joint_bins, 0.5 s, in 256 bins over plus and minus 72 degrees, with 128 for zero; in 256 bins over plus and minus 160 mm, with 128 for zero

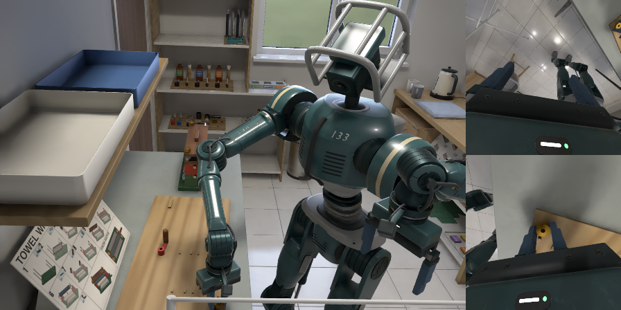R joints 73 2 -102 68 -101 72 -18, 466 38 24, 0 0 -100, 100 -5 0, 28. L joints 19 104 6 121 115 -104 33, 298 388 370, 0 0 -100, 0 -100 0, 110. Torso joints 486. Base. Camera 864 690 887, -48 -74 -47, -85 53 4

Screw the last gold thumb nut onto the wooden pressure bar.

131 130 129 132 129 130 130 0 128 128 128 128 128 128 128 255 128 128 128 128
